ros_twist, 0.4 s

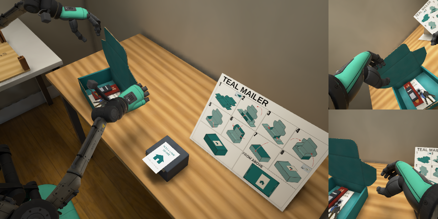R 614 -107 193, 32 61 -73, 94 -9 34, 37, tips 15 21 125, 21 73 125, 4 72 125, -12 73 122, -28 76 109. L 588 144 331, 28 -6 -96, -93 21 -29, 42, tips 15 -19 124, 21 -75 125, 4 -76 125, -13 -76 122, -28 -78 109. Base. Camera 303 -741 848, 40 56 -73, 81 -58 0

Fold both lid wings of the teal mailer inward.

right_twist: {linear: {x: 0.077, y: 0.033, z: -0.005}, angular: {x: 0.28, y: 0.03, z: -0.45}}
right_gripper: {position: 0.037}
right_thumb: {thumb_x: 0.000, thumb_y: 0.000, thumb_z: 0.000}
right_index: {index_x: 0.000, index_y: 0.000, index_z: 0.000}
right_middle: {middle_x: 0.000, middle_y: 0.000, middle_z: 0.000}
right_ring: {ring_x: 0.000, ring_y: 0.000, ring_z: 0.000}
right_little: {little_x: 0.000, little_y: 0.000, little_z: 0.000}
left_twist: {linear: {x: 0.140, y: -0.062, z: 0.026}, angular: {x: 0.00, y: 0.05, z: 0.30}}
left_gripper: {position: 0.042}
left_thumb: {thumb_x: 0.000, thumb_y: 0.000, thumb_z: 0.000}
left_index: {index_x: 0.000, index_y: 0.000, index_z: 0.000}
left_middle: {middle_x: 0.000, middle_y: 0.000, middle_z: 0.000}
left_ring: {ring_x: 0.000, ring_y: 0.000, ring_z: 0.000}
left_little: {little_x: 0.000, little_y: 0.000, little_z: 0.000}
cmd_vel: {linear: {x: 0.000, y: 0.000}, angular: {z: 0.000}}
